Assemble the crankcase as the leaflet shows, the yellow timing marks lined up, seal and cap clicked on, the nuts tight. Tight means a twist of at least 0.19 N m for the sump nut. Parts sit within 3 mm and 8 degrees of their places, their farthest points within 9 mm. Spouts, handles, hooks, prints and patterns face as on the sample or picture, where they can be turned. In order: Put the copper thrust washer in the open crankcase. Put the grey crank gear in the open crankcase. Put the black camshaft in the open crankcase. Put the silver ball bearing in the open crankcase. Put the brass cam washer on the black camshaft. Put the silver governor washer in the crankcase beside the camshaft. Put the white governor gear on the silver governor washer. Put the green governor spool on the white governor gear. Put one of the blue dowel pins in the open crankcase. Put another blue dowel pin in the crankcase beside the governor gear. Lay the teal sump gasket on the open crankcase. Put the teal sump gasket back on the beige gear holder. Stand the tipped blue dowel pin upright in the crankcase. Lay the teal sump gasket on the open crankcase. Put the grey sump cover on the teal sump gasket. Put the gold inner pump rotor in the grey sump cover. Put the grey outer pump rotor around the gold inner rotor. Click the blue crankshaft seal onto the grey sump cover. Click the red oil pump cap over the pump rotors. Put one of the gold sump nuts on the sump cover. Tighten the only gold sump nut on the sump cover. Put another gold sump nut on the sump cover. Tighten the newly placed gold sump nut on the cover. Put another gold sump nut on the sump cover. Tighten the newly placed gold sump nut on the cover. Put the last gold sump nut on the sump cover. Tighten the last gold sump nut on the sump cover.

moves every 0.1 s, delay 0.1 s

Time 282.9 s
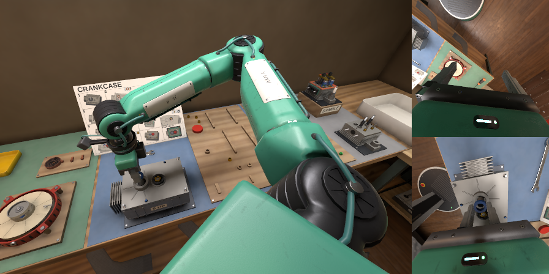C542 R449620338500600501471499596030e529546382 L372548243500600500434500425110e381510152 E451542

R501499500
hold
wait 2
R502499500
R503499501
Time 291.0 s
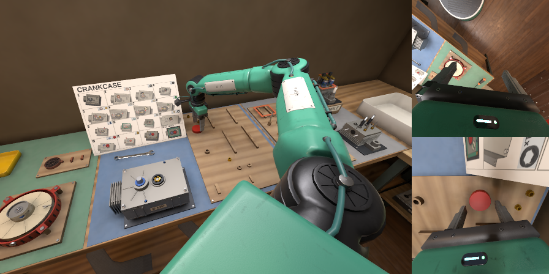C542 R494647433501600500455500589068e564561381 L372548243500600500434500425110e380510152 E451542

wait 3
R500498498
hold
R500498498
hold
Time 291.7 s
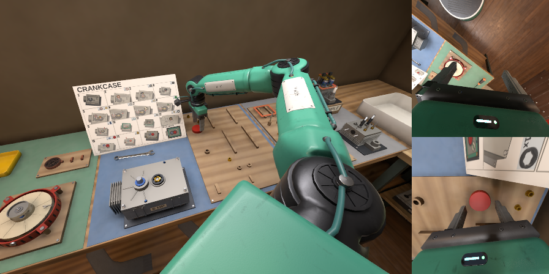C542 R494647433501600500455500589068e565561381 L372548244500600500434500425110e380510152 E451542

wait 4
R498505498500500501500
R496511497
R496513497
R498510498
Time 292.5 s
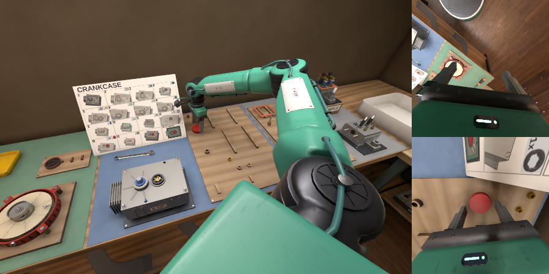C542 R493650432500600500455500589068e563562381 L372548244500600500434500425110e380510152 E451542

R500505498
hold
hold
hold
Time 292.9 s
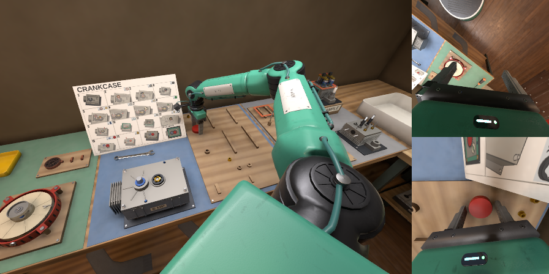C542 R493652432500600500455500589068e563563381 L372548243500600500434500425110e380510152 E451542

R500499499500500500460
R500499499500500500460
R500499499500500500460
R501499499500500500490
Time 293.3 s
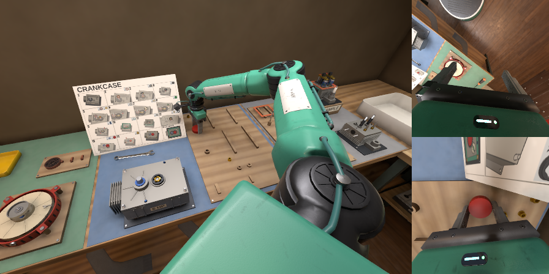C542 R493652432500600500455500589054e563563381 L372548243500600500434500425110e380510152 E451542

R501499499500500500490
R501499499500500500490
hold
R500499499
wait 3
R500491497
R499481495500502500500
R497469490500505500500
R495462483500507500500
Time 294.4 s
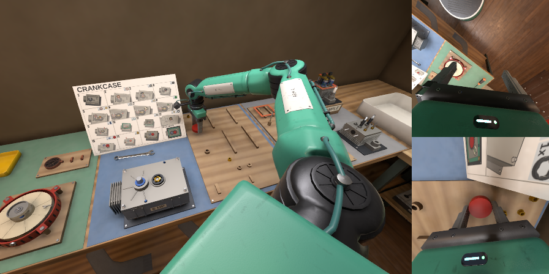C542 R492648431500600500457500590054e565561380 L372548243500600500434500425110e380510152 E451542

R492463471501509500500
R488469459500510500500
R485478451500511500500e505491498
R483484448499511500500e501492499
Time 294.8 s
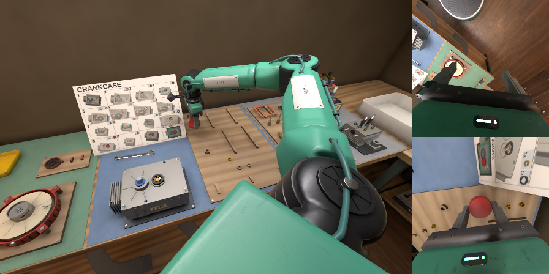C542 R488634418500600501469499595054e570557379 L372548243500600500434500425110e380510152 E451542

R483488446499511500500e498493500
R483490446499511500500
R483490446500510500500
R483490446500510500500
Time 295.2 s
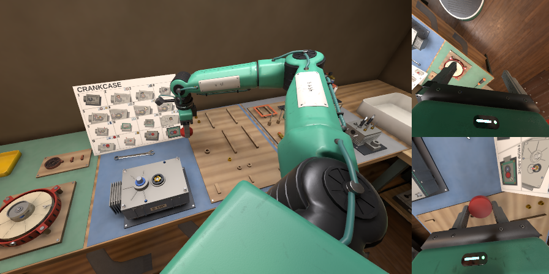C542 R481630398500600500483500599054e570555379 L372548244500600500434500425110e380510152 E451542

R483490446499511500500
R483490446499511500500e480491504
R483491446499511500500
R484492446500511500500
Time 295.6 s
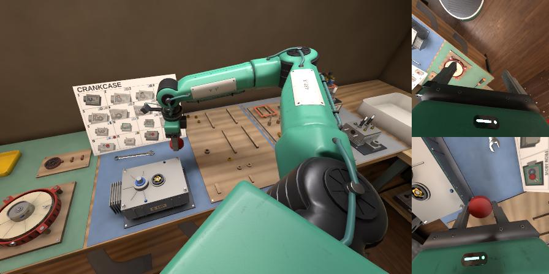C542 R473625374500600501500499600054e562550380 L372547244500600500434500425110e381510152 E451542

R484495446500511500500
R484499447499511500500
R485504453499510500500
R488508462499508500500e468498503
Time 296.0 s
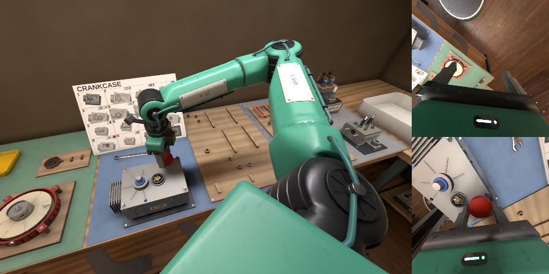C542 R466623352500600500516500599054e549549383 L372547244500600500434500425110e381510152 E451542

R492508475500505500500e476498502
R496506486500503500500
R500503494
R501500498
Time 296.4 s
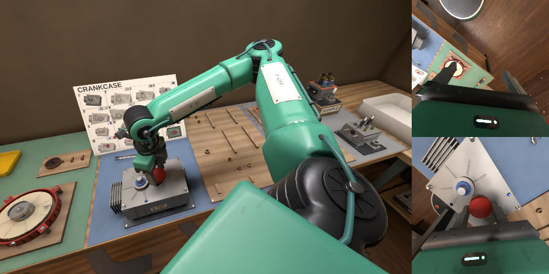C542 R462627343501600500523499597054e542549383 L372548244500600500434500425110e381510152 E451542

hold
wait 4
R501500500
hold
hold
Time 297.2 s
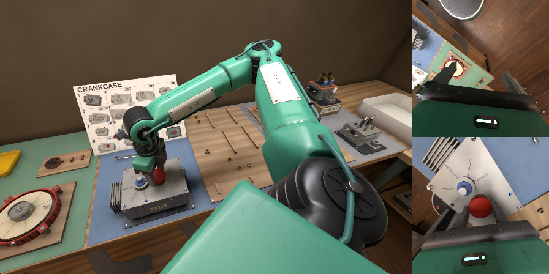C542 R462628343501600500523500597054e542549383 L372548244500600500434500425110e381510152 E451542

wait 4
R501502500
R501505500
R501507500
R501507500
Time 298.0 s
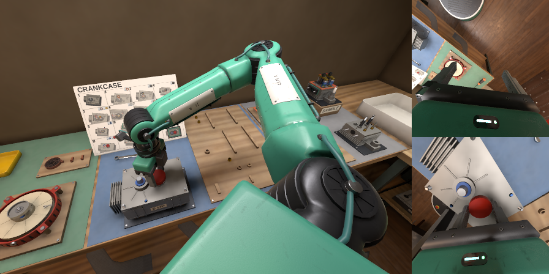C542 R462630343501600500523500597054e542550383 L372548244500600500434500425110e381510152 E451542

R501506500
R501505499
hold
hold
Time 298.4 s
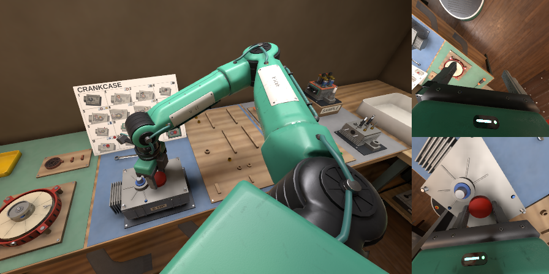C542 R462632343501600500523500597054e542551383 L372548244500600500434500425110e381510152 E451542

R501504500
R501507500
R501510500
R501512500
R501512500
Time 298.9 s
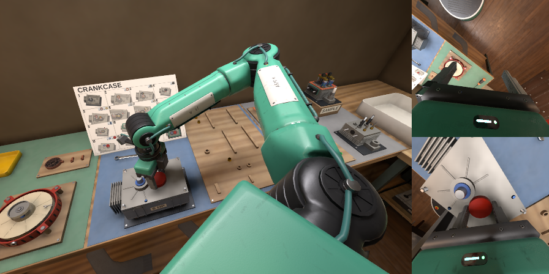C542 R462632343500600501523499597054e541552384 L372548244500600501434500425110e380510153 E451542

hold
hold
hold
R501505500
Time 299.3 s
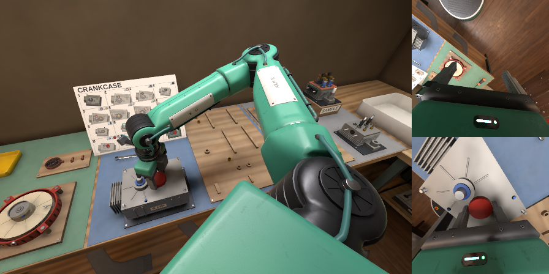C542 R462633343500600501523499597054e541552384 L372548244500600500434500425110e380510153 E451542

R501502500
R501500500
R501498500
hold
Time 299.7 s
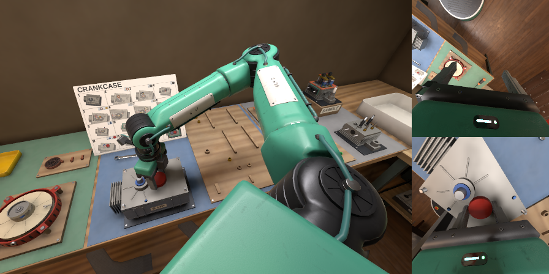C542 R462633343500600501523499597054e542552383 L372548244500600500434500425110e380510152 E451542

hold
R501498500499500500510
hold
R501498499
hold
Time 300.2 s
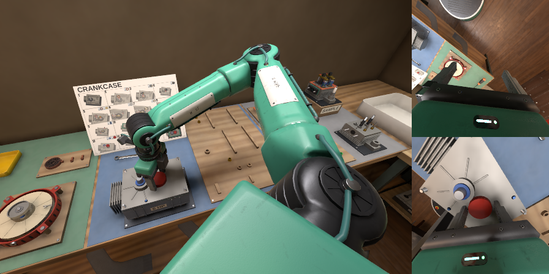C542 R462632343500600500523500597064e542552383 L372548244500600500434500425110e381510152 E451542

hold
hold
R502492501500502500500
R503483502500506500500e503490498
R504476504500511499500
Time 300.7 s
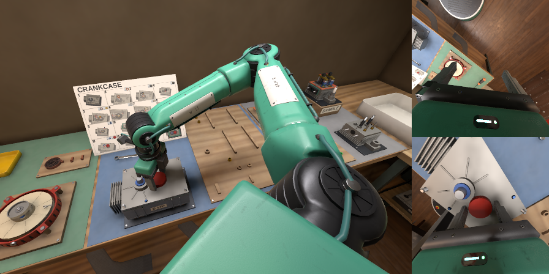C542 R463631343500600500524500597064e543552383 L372548244500600500434500425110e381510152 E451542

R505473507499516498500
R507477513499519498500
R510484519499520498500
R512491523499520498500
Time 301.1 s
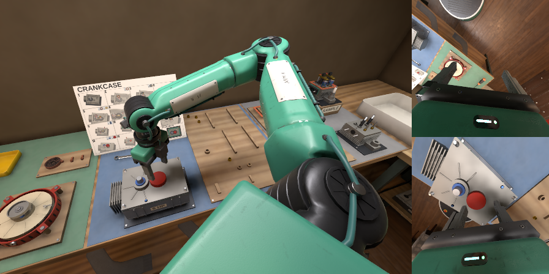C542 R465620347502600498547500588064e549547382 L372548244500600500434500425110e381510152 E451542

R513497525498519498500
R513502526498519498500
R512504526498519498500
R512505525498519498500e515503498
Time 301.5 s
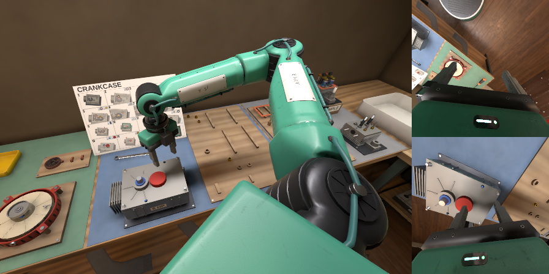C542 R470620358504600494570501572064e558549381 L372548244500600500434500425110e381510152 E451542

R512506525498519499500
R512506525498519499500
R512507525498519499500
R512507525498520499500
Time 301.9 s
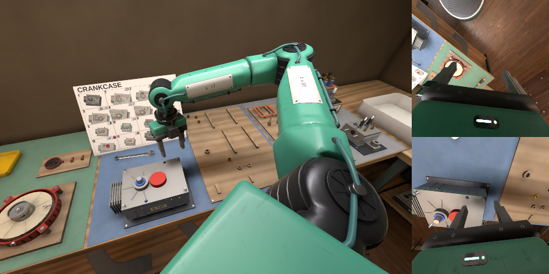C542 R475623369504599490587502550064e565552380 L372548244500600500434500425110e380510152 E451542

R511506524498519499500
R511506524498519499500
R511506525498519500500
R511506525498519500500
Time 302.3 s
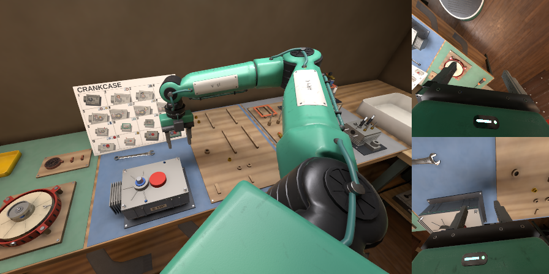C542 R479626379502599486597502523064e570554379 L372548244500600500434500425110e380510152 E451542

R511506525498519500500
R511506525498519500500e506502498
R511506525498520500500e506502498
R510506524498520501500e505501498
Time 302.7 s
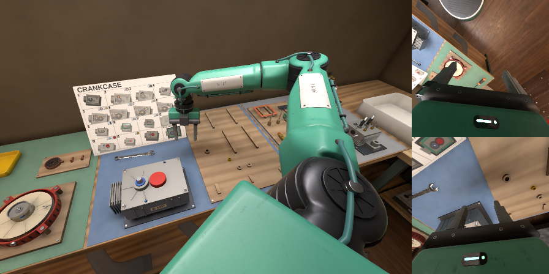C542 R483629389498598482600502499064e573556378 L372548244500600500434500425110e380510152 E451542

R510507524497519501500e506503498
R510506525498519501500
R510506525498519501500
R509506526498519501500
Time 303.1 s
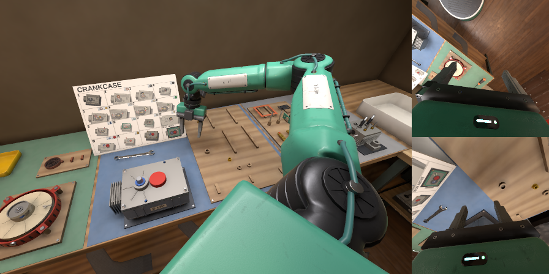C542 R488632401491598480594502467064e577557376 L372548244500600500434500425110e380510152 E451542

R507506527498519501500
R505506527498519502500
R503506527498519502500
R502507527499520502500
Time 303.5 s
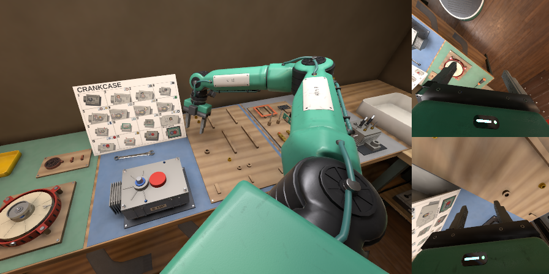C542 R491635412483597480582503442064e577559376 L372548244500600500434500425110e380510152 E451542

R500506528499519502500
R499506528499519502500
R497506528499519502500
R495506528499520502500
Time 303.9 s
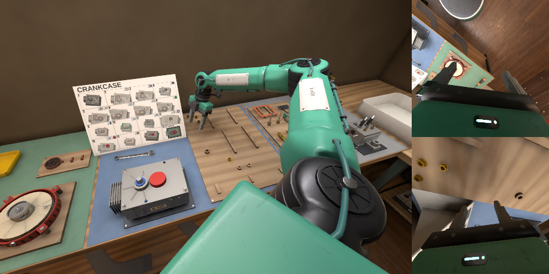C542 R491638424475596484562503422064e574560378 L372548244500600500434500425110e380510152 E451542

R494506528499519502500
R492505528499519502500e482501505
R491506527500520503500e481501506
R491505527500520503500
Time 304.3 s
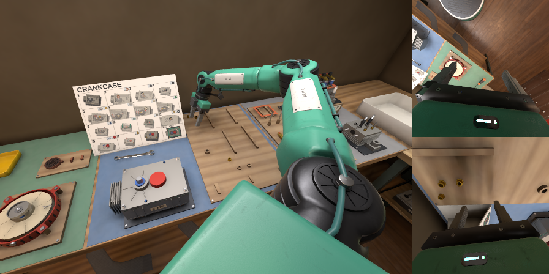C542 R488641437469595490538503407064e568561380 L372548244500600500434500425110e380510152 E451542

R492505528500519502500
R491505528500519502500
R491506528500519503500
R491506527500519503500
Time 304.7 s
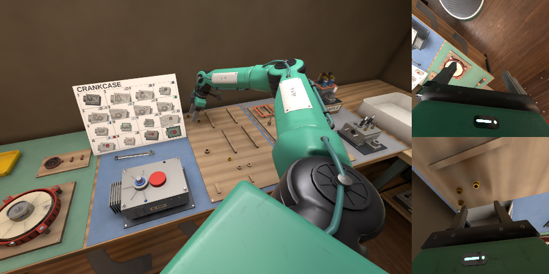C542 R484644449464593500510503401064e560563382 L372548243500600500434500425110e380510152 E451542

R492505526501518502500
R494503520501514502500
R496501512501509501500
R498500505500505500500
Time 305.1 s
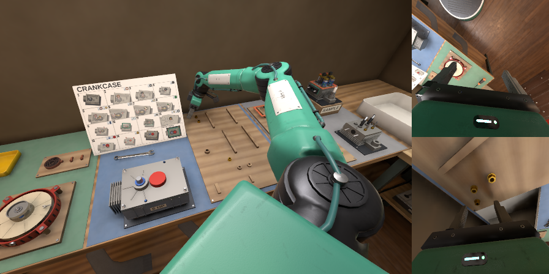C542 R481646459462592508487504401064e554565383 L372548243500600500434500425110e381510152 E451542

hold
hold
hold
hold
hold
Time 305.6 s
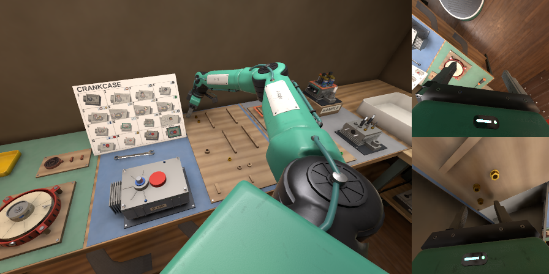C542 R481646460463592509485504401064e553565383 L372548243500600500434500425110e381510152 E451542

R500498498
hold
hold
hold
R501498499501500500462
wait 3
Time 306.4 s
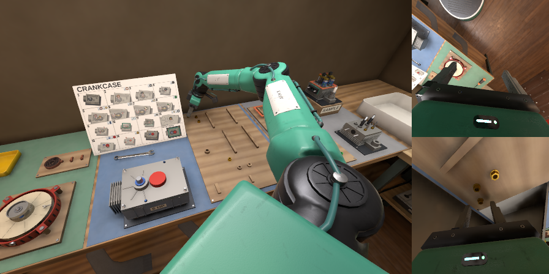C542 R481646460463592510485505401026e553565383 L372548243500600500434500425110e381510152 E451542

hold
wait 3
R499506498
R497512499499500500500
R497513499
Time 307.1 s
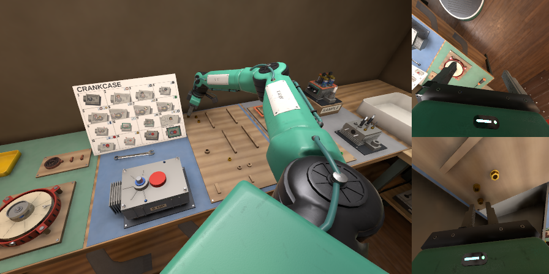C542 R480648460463592510485504401026e552566383 L372548243500600500434500425110e380510152 E451542

R497509500
R498504499
hold
hold
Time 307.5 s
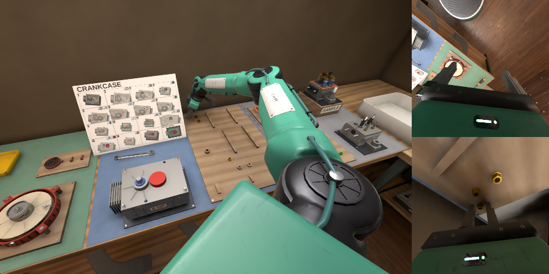C542 R479651460463592509485503401026e550568383 L372548243500600500434500425110e381510152 E451542

hold
R501499499501500500474
hold
R500498499500500500500
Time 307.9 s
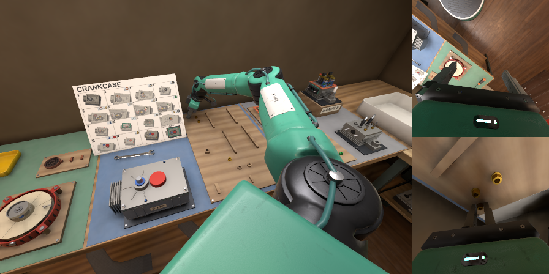C542 R479652460463592510485504401012e550568383 L372548243500600500434500425110e381510152 E451542

R500498499
hold
hold
R501492498500499500500
R501484496500498500500
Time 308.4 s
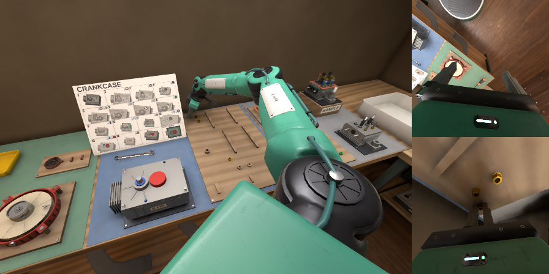C542 R479651460463592509485504401012e550567383 L372548243500600500434500425110e381510152 E451542

R501473493500493500500
R501467488500489500500
R503467477500485500500
R505471464499483500500
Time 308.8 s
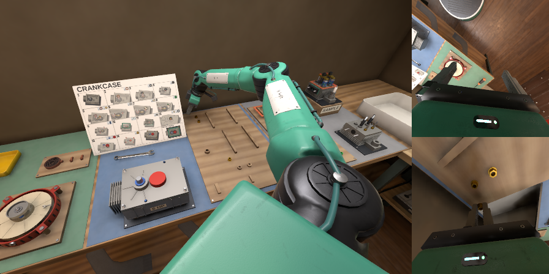C542 R480641456462592505496504400012e557562382 L372548243500600500434500425110e381510152 E451542

R507478455499482500500
R508483450499481500500e532490491
R508488448499481500500e528493492
R507490447499480500500
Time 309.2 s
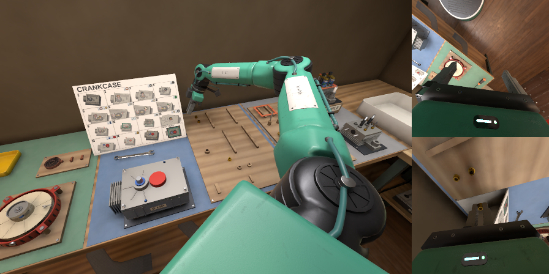C542 R482633438462592494522503403012e570558379 L372548243500600500434500425110e380510152 E451542

R506492447499480500500
R505492446499481500500
R503492446499481500500
R500492447499481500500
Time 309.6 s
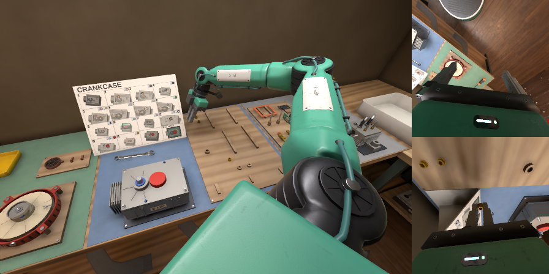C542 R484630417465592484548502412012e580558375 L372548244500600500434500425110e380510152 E451542

R497491447499481500500
R494491448499481499500
R492492448499481499500
R490492449499481500500e492494503
